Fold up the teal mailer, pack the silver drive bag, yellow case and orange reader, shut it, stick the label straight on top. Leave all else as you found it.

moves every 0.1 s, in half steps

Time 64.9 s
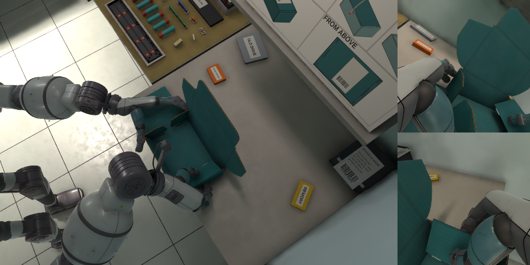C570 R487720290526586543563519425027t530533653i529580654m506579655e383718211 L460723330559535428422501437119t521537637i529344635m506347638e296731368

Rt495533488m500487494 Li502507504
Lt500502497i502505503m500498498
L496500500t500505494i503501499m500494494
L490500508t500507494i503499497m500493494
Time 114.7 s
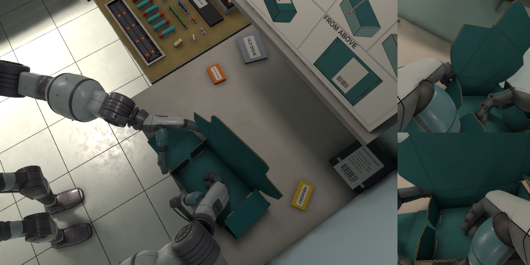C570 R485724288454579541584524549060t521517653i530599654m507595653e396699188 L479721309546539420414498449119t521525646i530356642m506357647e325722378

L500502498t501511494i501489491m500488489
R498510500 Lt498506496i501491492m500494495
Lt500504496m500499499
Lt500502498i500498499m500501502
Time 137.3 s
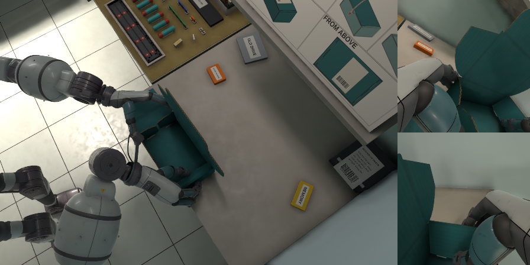C570 R480723292554577535557497418028t521533654i530582655m506581654e395701190 L453722333553536423417501444119t523517650i530361647m506361651e294720394

R500496496518498502500 Lt500499500i499500499m500499499
R502500498510500504500m501500500 Lt500499499i500499498m500498498
R504498496508500504500t501515496i500491497m500496498
R504498494506500504500t503529491i500483494m500492496
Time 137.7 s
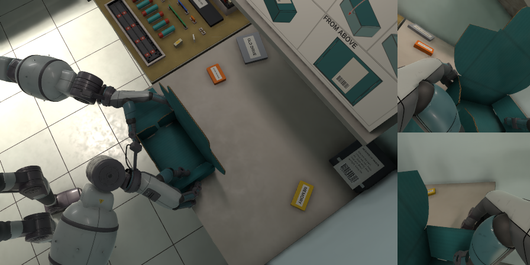C570 R480722291552574543558507419023t521536653i530579654m506580654e393701186 L454722333553536423417501444119t523518649i530359645m506359649e294720394

R504498492506500506500t504536486i500478492m500489495 Lt499497500m499500500
R504500492508500506500t503520492i500486495m500493497 Lt499500500i500495498m499502500
R504500494508500506500t503519493i499485495m501493498 Lt499497502i500498500m500504501
R502500496506500504500t503522491i499484494m501492497 Lt499492503i500502501m500505501
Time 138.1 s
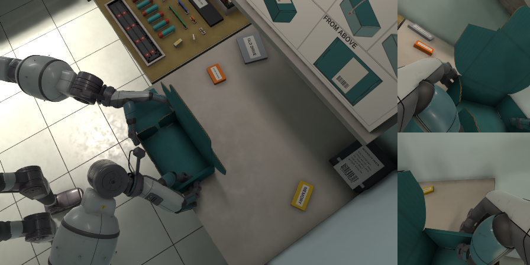C570 R481722290549573547558513419005t522548650i530572652m506575652e392700184 L454722333553536423417501444119t522518648i530355643m506360649e294720394

R500500498504500504500 Lt499487503i500506502m500506501
R500500498t504526489i499482493m500490496 Lt500490502i500504501m500505501
Lt500492502i500502501
R500504500 Lt500490503i500504502m500507502
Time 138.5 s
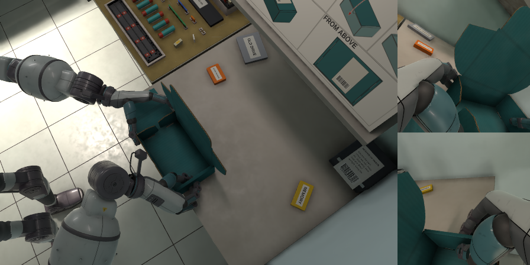C570 R481722290548573548557516420004t521547651i529570652m506574652e392700184 L454722333553536423417501444119t523516649i530358644m506360649e294720394

R500508500t504527489i500482493m500489497 Lt499488503i500505502
hold
Lt500490502i499503501m500506501
Lt501491502
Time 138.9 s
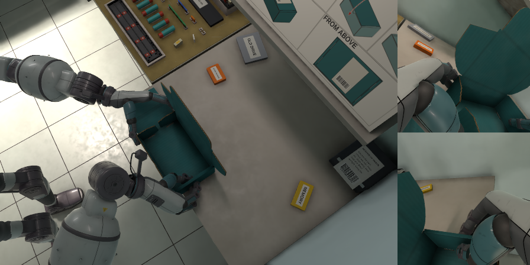C570 R481722290548573548557515419004t521547651i529570653m505573653e392701184 L454722333553536423417501444119t522515649i530359644m506360649e294720394

Lt501492502i499502501
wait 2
L498500500t501493502
L496498500
hold
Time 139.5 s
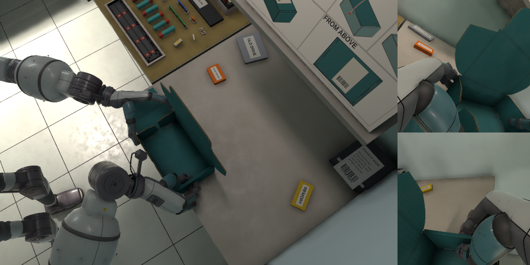C570 R481722290548573548557515420004t521547651i529570653m505573653e392701184 L453722333553536423417502444119t522516649i530358644m506360649e294720394

R500504500
Rt505528488m501489495
hold
Lt500496501i500501500m500503500
Lt500499500i500501500m500501500
Lt500501500i500499500m500499500
Lt500501499i500499499
Lt500501499i500499499m500499499
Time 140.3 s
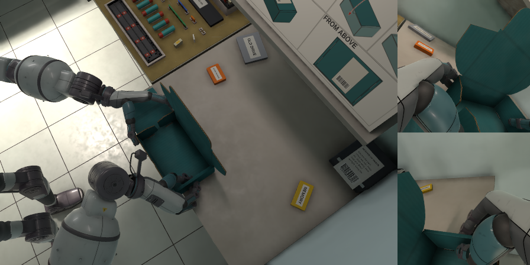C570 R481722290548573548557515420004t521547651i530570653m506572653e392701184 L453722333553536423417501444119t523517648i530357644m506358648e294720394

Lt499501499i500498498
Lt500505497i500495496m500495495
Lt499505498i500496497m500496496
Lt500505498m500495497
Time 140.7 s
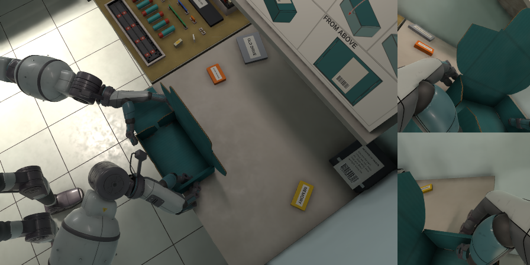C570 R481722290548573548557515420004t521547651i530570653m506572653e392701184 L453722333553536423417501444119t522522646i530352640m506354644e294720394

Lt500506498i500498500m500498499
Lt500507497
Lt498506497i500500501
Lt499504498
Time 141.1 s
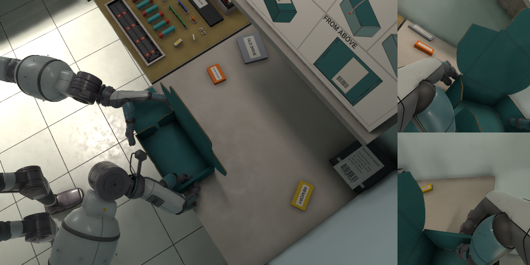C570 R481722290548573548557515420004t521547651i530570653m506572653e392701184 L453722333553536423417501444119t521529643i530351640m506353644e294720394

Lt500502498i500502502
hold
Lt500501499
Rt504528488m501489494 L486498522
L454494568
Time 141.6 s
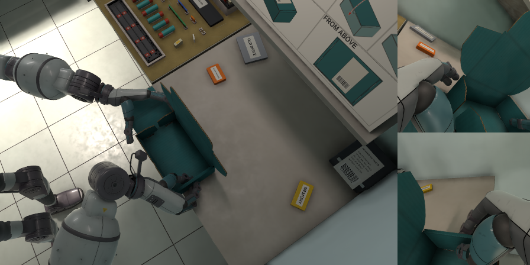C570 R481722289548573548557516420004t521547651i530570653m506572653e392701184 L451721336553536423417501444119t521531641i530353642m506353644e293719396

L436486584t500496503i500503503m500503503
L442476552t500492505i500507505m500507505
L454468518t500489507i500510507m500510507
L458468504t500491505i500511507m500511507
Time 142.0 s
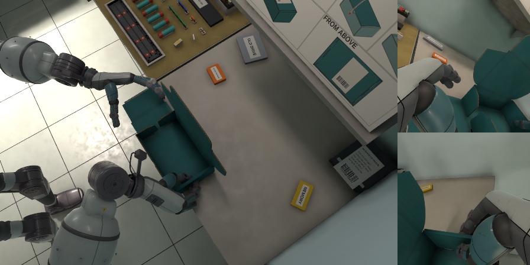C570 R481722290548573548557515420004t521547651i530570653m506572653e392701184 L439716347553536423417501444119t521522647i530360648m506361650e280712407

L460466504i500511506m500511506
L462464504i500511506m500511504e468482518
L470464502502502498500t500496503i500511504m500511502e480478524
Re504496496 L484468496508506496500t500494504i500511502m500511501e496474532
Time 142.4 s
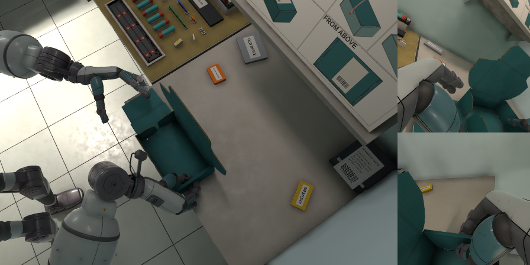C570 R481722290548573548557515420004t521547651i530570653m506573653e392701184 L431708347553537423417503444119t521517650i530375655m506375655e273708410

L496474492514512492500t500491504i500511501m500511500e514466540
L504478490520518490500t500489503i500507499m500511500e526456550
L508484490524520488500t500489501i500506499m500511500e532452552
L510484490524518488500t500489500i500508499m500511500e536450552
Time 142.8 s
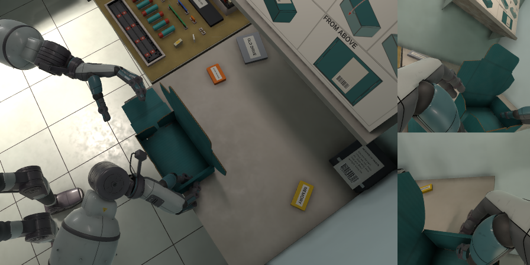C570 R481722290548573548557515420004t521547651i530570653m506573653e392700183 L432704345546545424412518457096t521504654i530386655m506388655e278700420

L512484488522518488500t500490500i500509500m500511500e540450550
L514484486522520488500t500490500i500510500m500511500e544450546
L518484486524520488500t500490500i500511500m500511500e548448542
L520484486524518488500t500490500i500511500m500505500e552448538
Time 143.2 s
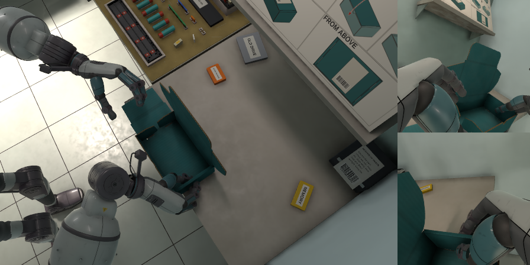C570 R481722290548573548557515420004t521547651i530570653m506573653e392700183 L435701342541554427409533474071t521492653i530399655m506402655e287690429

L522482484524518488500t500490500i500505500m500505500
Rt504527489m501488494 L522484482524518490500t500490500i500505500m500504500
L524484480522518490500t500490500i500504500
L524488480522518488500t500499500i500504500
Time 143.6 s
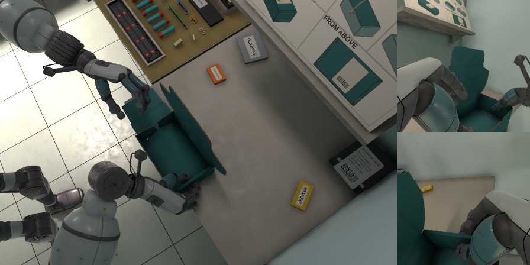C570 R481722290548573548557515420004t521547651i530570653m507572653e392700183 L439698338537562431410542490055t521481654i530405655m506406655e299679436

L524490480524518488500t500501500i500501500
L526494480524520488500t500499500i500501500
L526496482524520488500t500498500i500501500
L526496482524518490500t500494499i500504499m500502499
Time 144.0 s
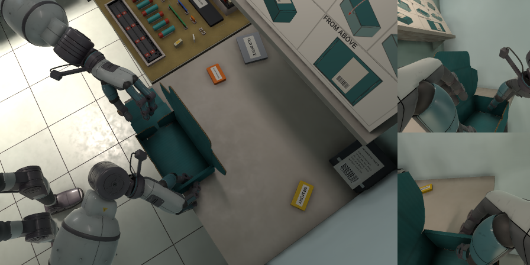C570 R481722290548573548557515420004t521547651i530570653m507572653e392700183 L444697334534572439415551514052t521480654i530407655m506407655e312667440

L528498482524518490500t500498500i501500500m499500500
L528502480524518488500t500498500i500499500
L530504480522518488500m500499500
L532506478522518490500
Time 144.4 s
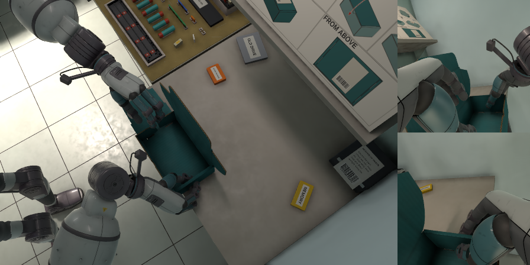C570 R481722290548573548557515420004t521547651i530570653m507572653e392700183 L451698330533579448423555534050t521477653i530407654m506407654e326655441

L534506478522516490500
L532508478522516490500
L532508478522516490500
L534506478522516490500
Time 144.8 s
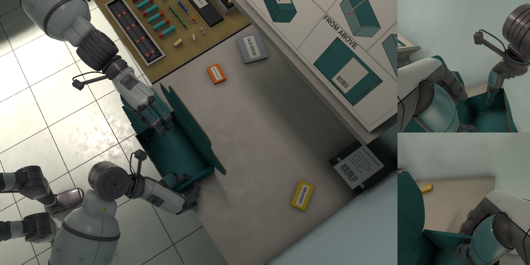C570 R481722290548573548557515420004t521547651i530570653m507572653e392700183 L458700325534584458433553552050t521477653i530407654m506407654e341641438

L534510476522516490500
L534508478522516490500
L532508478522518490500
L534506478522518490500
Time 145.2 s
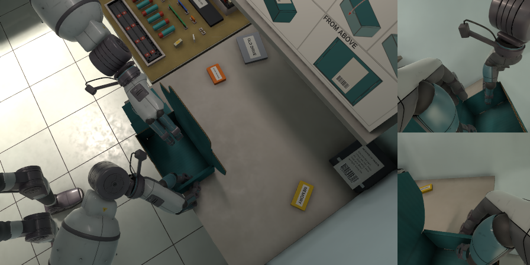C570 R481722290548573548557515420004t521547651i530570653m507572653e392700183 L465702321537587467445549568050t521477653i530407654m506407654e356625431

L534508478522516490500
L532510476522514490500
L534508472518512492500
Ri500484493m500487493 L540506464510506496500
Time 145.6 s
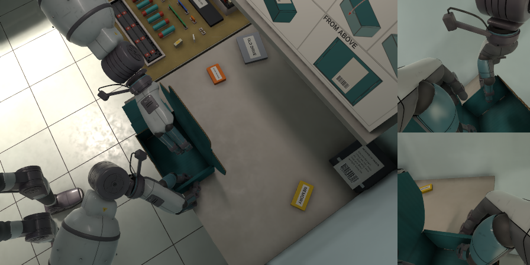C570 R481722290548573548557515420004t521547651i530570653m507573653e392700183 L473703315540588475456542579050t521477653i530407654m506407654e369613421

L544506456
L542508452
L544506452500500500500
L544506452
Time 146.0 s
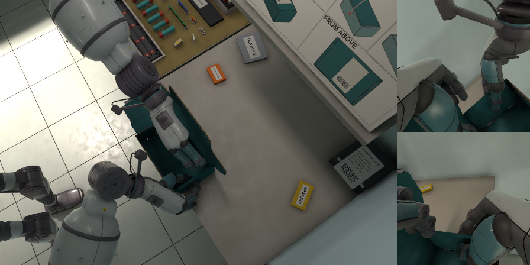C570 R481722290548573548557515420004t522547651i531570653m507572653e392700183 L482705305539589476456541580050t521477653i530407654m506407654e379613410

L542508454
L538514456
L532522466
L518534482
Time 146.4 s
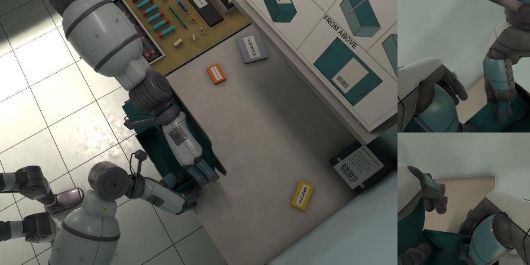C570 R481722290548573548557515420004t522547651i531570653m507572653e392700183 L490709296539589476456541580050t521477653i530407654m506407654e387615400

L508544494
L502548498
L504542498
L504536494
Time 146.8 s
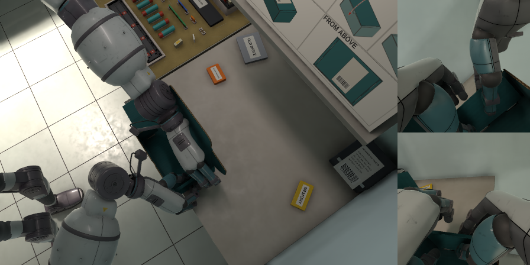C570 R481722290548573548557515420004t522547651i531570653m507572653e392700183 L491718296539589476456541580050t521477653i530407654m506407654e388623398

L506526490
L508518488
L508518490
L504522494
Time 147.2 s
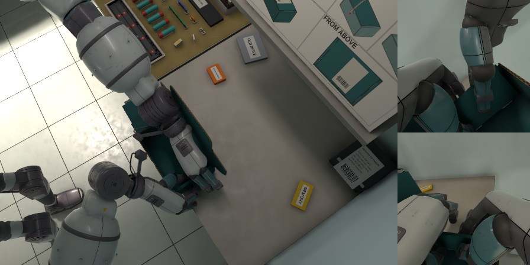C570 R481722290548573548557515420004t522547651i531570653m507572653e392700183 L492723293539589476456541579050t521477653i530407654m506407654e389628395

L502518498
hold
L502508500
Lt501502500
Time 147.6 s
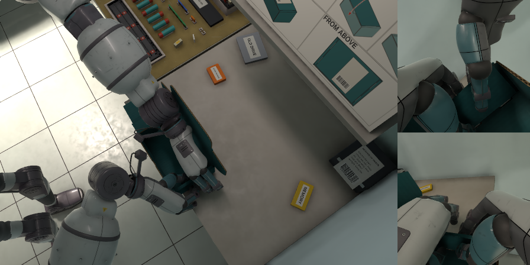C570 R481722290548573548557515420004t522547651i531570653m507572653e392700183 L492724293539589476456541580048t521476653i530407654m506407654e389629394

Lt501503500
Rt502515495i499491497m500492497
Rt500501500i500499500m500499500
Rt500499500i500501500m500501500 Lt501503501
hold
Rt500500499i500501499m500501499 Lt502504501
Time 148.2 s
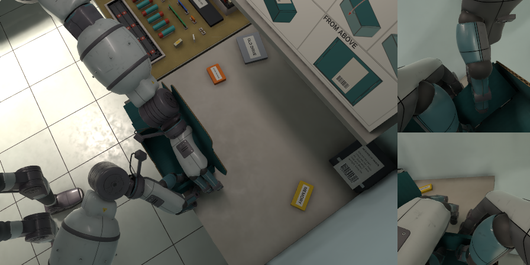C570 R481722290548573548557515420008t522544652i531572653m507574653e392700183 L492724293539589476456541580049t521476653i530407654m506407654e390629394

Ri500501500
Rt500497500i500504500m500504500
Rt500490501i500511501m500510501 L500508500
Rt499487501i499512501m500510501 Lt502505501
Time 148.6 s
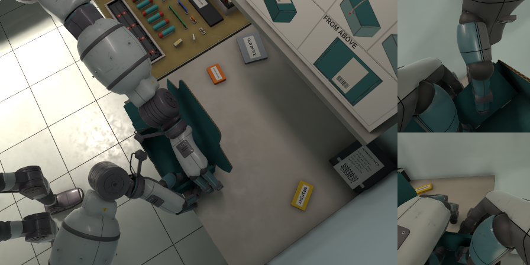C570 R481723290548573548557516420013t522543652i531574653m506577653e392700183 L492724293539589476456541580049t521476653i530407654m506407654e389629394

Rt500491501i499507501m499505501
Rt500497501
hold
Lt502506500
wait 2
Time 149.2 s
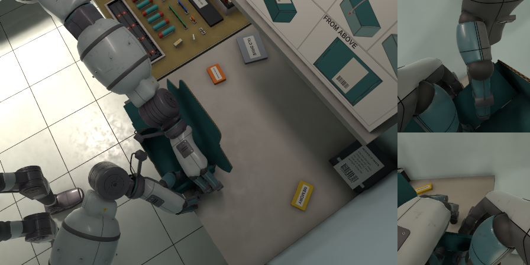C570 R481723290548573548557516420030t522533653i530583654m506584654e392700183 L492724293540589476456541580049t521477653i530407654m506407654e389629394

hold
R500496500494500504500 Lt503506501
R496488502480500514500
R494482504472498520500
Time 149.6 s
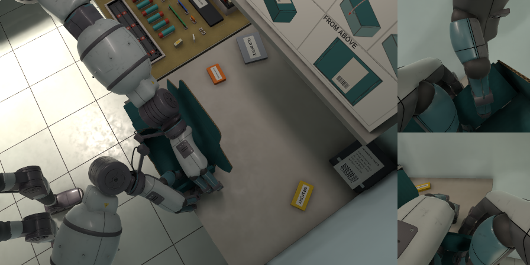C570 R480722289545578544557513419030t522533653i530583654m506584654e395699186 L492723293540589476456541580050t521477653i530407654m506407654e389629394

R496476502476498522500
R500470494492500524500 Lt503506501
R504458484516500522500e510484490
R506460478530500520500t500504500i500499500m500498500e494488468
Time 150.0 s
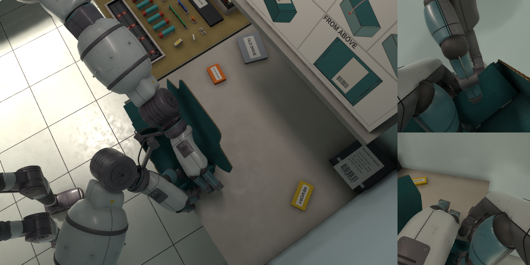C570 R479714288529586543555522419030t522533653i530583654m506584654e400696189 L492723293540589476456541580049t521476653i530407654m506407654e389629394

R508472478530500518500t500506500i500497500m500496500
R510486484524500514500 Lt503507501
R510496490518502508500i500497501m500496501
R508504492510502504500i500497500m500496500
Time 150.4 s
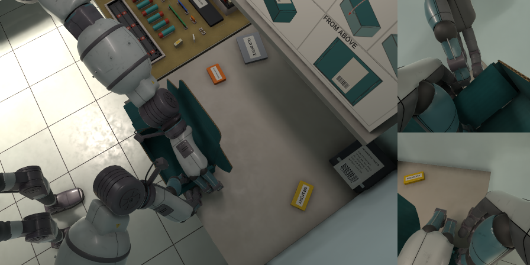C570 R480711285522580556551540424021t522539653i530580655m506579655e397696184 L492723293540589476456541580049t521477653i530407654m506407654e389629394

R504504496504500502500i500499500m501500500
Rt500505499i500498499m500499499
Rt500501500i500499500m500499500
Rt500501500i499500500m500499500 Lt503507501
